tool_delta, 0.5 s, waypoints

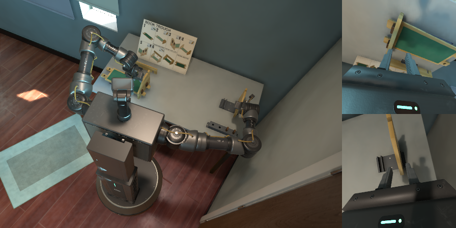R 621 1423 831, 22 81 54, 93 -1 -37, 36. L -81 1417 993, 17 95 26, -95 9 30, 36. Base. Camera 1569, 9 88 46, 99 -10 0

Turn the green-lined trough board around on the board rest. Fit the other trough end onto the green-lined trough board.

R500500500 L517473494498491519500 B500500500
